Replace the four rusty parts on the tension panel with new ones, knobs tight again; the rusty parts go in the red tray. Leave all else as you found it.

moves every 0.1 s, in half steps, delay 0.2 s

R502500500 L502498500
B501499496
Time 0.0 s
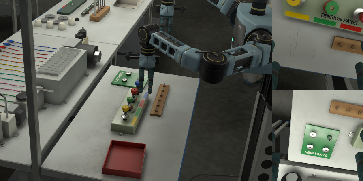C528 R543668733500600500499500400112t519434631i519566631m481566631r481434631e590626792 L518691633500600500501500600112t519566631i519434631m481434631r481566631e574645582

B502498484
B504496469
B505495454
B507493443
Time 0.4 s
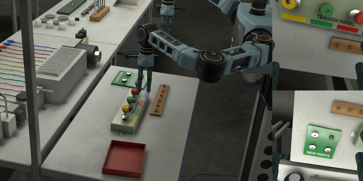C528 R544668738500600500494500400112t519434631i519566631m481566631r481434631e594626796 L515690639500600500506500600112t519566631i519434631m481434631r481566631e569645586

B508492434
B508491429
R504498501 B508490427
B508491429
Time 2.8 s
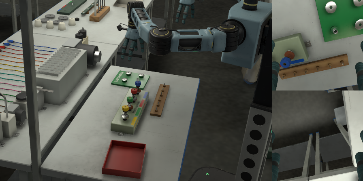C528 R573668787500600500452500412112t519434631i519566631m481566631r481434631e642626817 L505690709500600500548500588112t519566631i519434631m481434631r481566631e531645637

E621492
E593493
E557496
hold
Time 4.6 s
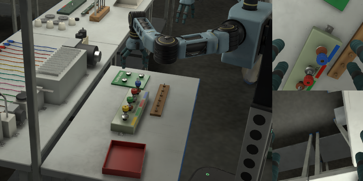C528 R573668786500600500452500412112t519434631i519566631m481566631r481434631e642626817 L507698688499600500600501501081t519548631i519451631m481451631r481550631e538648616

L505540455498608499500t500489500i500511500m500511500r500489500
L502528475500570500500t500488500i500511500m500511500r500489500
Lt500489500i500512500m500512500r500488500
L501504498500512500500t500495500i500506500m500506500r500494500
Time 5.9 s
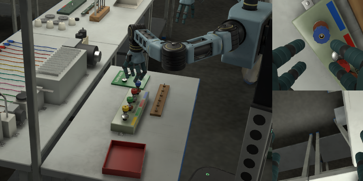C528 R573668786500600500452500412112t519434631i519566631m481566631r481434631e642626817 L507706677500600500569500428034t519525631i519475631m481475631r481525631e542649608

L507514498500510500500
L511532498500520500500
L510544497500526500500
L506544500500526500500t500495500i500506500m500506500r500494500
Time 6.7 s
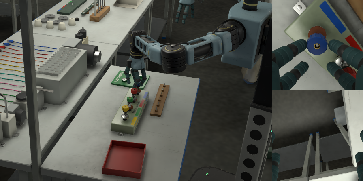C528 R573668786500600500452500412112t519434631i519566631m481566631r481434631e642626817 L508714677500600500556500417025t519521631i519480631m481481631r481518631e543651608

Lt500495498i500510497m500508497r500493497
Lt500491497i500518494m500514495r500486495
Lt500488495i500523491m500518492r500482492
hold
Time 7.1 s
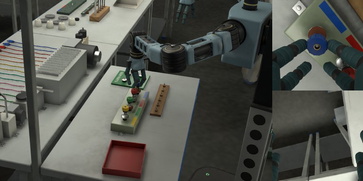C528 R573668786500600500452500412112t519434631i519566631m481566631r481434631e642626817 L508714677500600500556500417023t519519631i519480631m481488629r481512629e543651608

L506498496500474500500t500487495m500509496r500491496
L512498491500426500500e505494491
L517498487500382500500i500522491e509494486
L524498487500356500500e509494486
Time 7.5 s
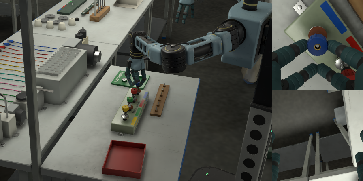C528 R573668786500600500452500412112t519434631i519566631m481566631r481434631e642626817 L509714676500600500567500426022t518519630i519481631m481494627r481506627e543650608

L526498492500346500500e509498486
L527498497500344500500e505498493
L527498503500344500500
L525498507500344500500
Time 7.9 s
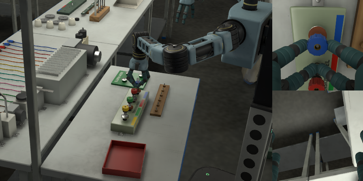C528 R573668786500600500452500412112t519434631i519566631m481566631r481434631e642626817 L512714675500600500600500501022t518518630i519481631m481494627r481506627e545650605

L523498512500344500500
L519498517500342500500
L516498520500342500500
L511500523502342501500
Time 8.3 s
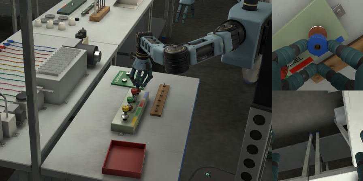C528 R573668786500600500452500412112t519434631i519566631m481566631r481434631e642626816 L516714677500600500562500579021t519519630i519481631m481494627r481506627e544650606

L505498523502344501500
L500498523502344501500e486502521
L495498521500344500500
L489498519500342500500
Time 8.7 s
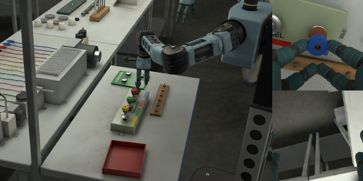C528 R573668786500600500452500412112t519434631i519566631m481566631r481434631e642626816 L517714680500600500477500597021t519519630i519481631m481494627r481506627e543652608

L486498516500342500500
L481498512502344501500
L478498507502344501500
L478498501500344500500
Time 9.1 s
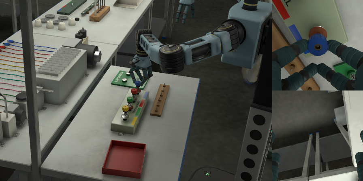C528 R573668786500600500452500412112t519434631i519566631m481566631r481434631e642626817 L514714684500600500410500543021t519519630i519481631m481494627r481506627e541653612

L478498497500342500500
L480498491500344500500
L482498485500344500500e501498498
L486498480500344500500
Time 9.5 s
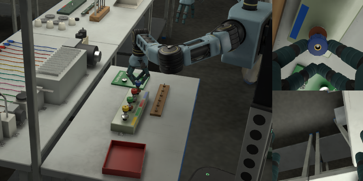C528 R573668786500600500452500412112t519434631i519566631m481566631r481434631e642626817 L510714684500600500410500456021t518519630i519481631m481494627r481506627e540654613

L489498477500342500500
L494498475500342500500
L499498478500370500500t500494498i500511496m500504498r500496498
L503498486500418500500t500501500i500501500m500501500r500501500
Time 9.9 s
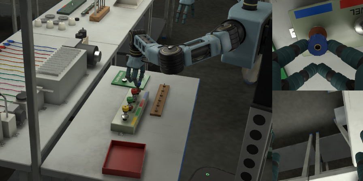C528 R573668786500600500452500412112t519434631i519566631m481566631r481434631e642626817 L508714680500600500478500402021t518519630i519481631m481494627r481506627e541654611

L503498497500490500500t500502500i500498500m500498500r500502500
L503498510500562500500t500504500i500496500m500496500r500504500
L504500518499616502500t500506500i500495499m500489501r500511501
L509500522499644502500m500487503r500513503
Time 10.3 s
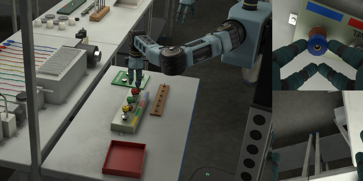C528 R573668786500600500452500412112t519434631i519566631m481566631r481434631e642626817 L508714679500600500500500400027t518521630i519478631m481492627r481508627e542654610

L514500522499654502500t500501500i500498500m500488503r500512503e491498514
L519498517500656500500m500491502r500508502e492494512
L523498514500656500500m500494501r500505501e492490510
L525498509500656500500m500496501r500503501e497494503
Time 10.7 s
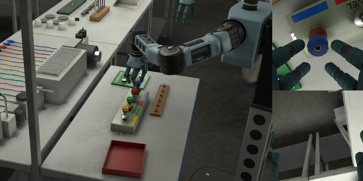C528 R573668786500600500452500412112t519434631i519566631m481566631r481434631e642626817 L509714683500600500425500433034t518525631i519475631m481479630r481521630e540654613

L526498505500656500500r500502501
L526498498500658500500
L526498492500658500500
L524500487500656500500
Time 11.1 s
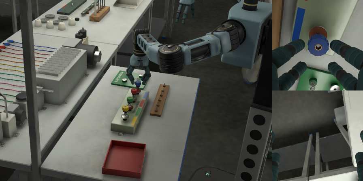C528 R573668786500600500452500412112t519434631i519566631m481566631r481434631e642626816 L513714684500600500401500517033t518524631i519475631m481476631r481524631e540653612

L521500482500656500500
L516500478500656500500
L512498477500656500500
L507498475500656500500e510486482
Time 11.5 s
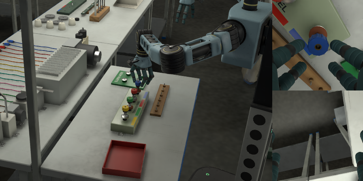C528 R573668786500600500452500412112t519434631i519566631m481566631r481434631e642626816 L516714681500600500452500588033t518524631i519475631m481476631r481524631e542652610

L500498475500656500500
L495498477500658500500
L491500478500658500500
L485500482500656500500
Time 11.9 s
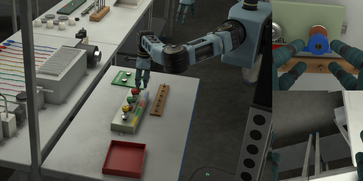C528 R573668786500600500452500412112t519434631i519566631m481566631r481434631e642626817 L517714677500600500538500592033t518524631i519475631m481476631r481524631e544650606

L482500485500656500500
L478498490500656500500
L479498495500656500500
L477498500500658500500
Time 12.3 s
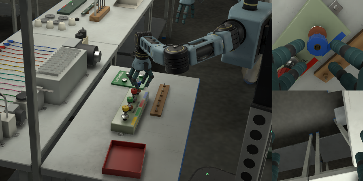C528 R573668786500600500452500412112t519434631i519566631m481566631r481434631e642626817 L514714675500600500596500528033t518524631i519475631m481476631r481524631e545650605

L479498505500658500500t500491501i500505500m500505500r500495500e489496513
L481498512500658500500e488498515
L487498512500630500500t500496500i500505500r500495500e488496515
L493498508500582500500t500501499i500505500m500505500r500495500
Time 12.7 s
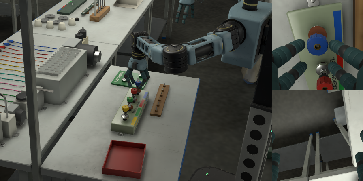C528 R573668786500600500452500412112t519434631i519566631m481566631r481434631e642626817 L510714676500600500582500442025t518519632i519478631m481478631r481521631e543650607

L497500503i500501500m500504500r500495500
Lt500499499i500502499m500502500r500499500
Lt500493498i500508497m500506498r500494498
Lt500488497i500516494m500512495r500488495
